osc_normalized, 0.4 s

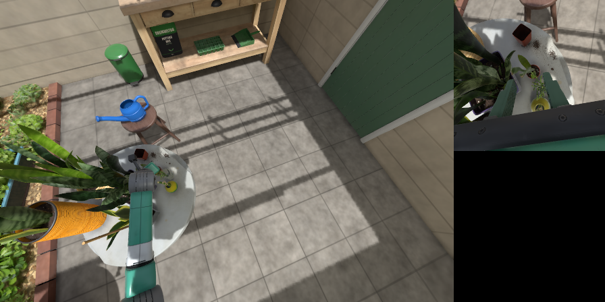R 415 396 818, 40 44 -81, 74 -67 0, 44. Camera 256 3 1522, 36 2 -93, 5 -100 0

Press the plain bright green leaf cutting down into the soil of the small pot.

[0.012, 0.009, -0.032, -0.006, 0.005, -0.004, 0.19]
